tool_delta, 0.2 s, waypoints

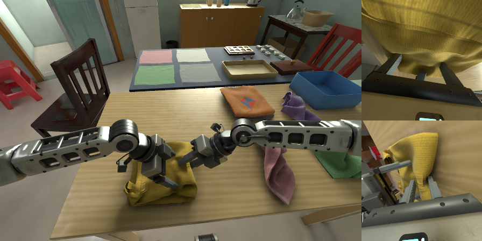R 18 441 230, -70 71 -6, 71 70 6, 32. L -26 446 218, 50 87 4, -9 1 100, 99. Base. Head -6 46. Camera 1234, 0 72 70, 100 0 0

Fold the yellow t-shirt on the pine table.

R500507501500500500479 L500500501500501499500 B500500500
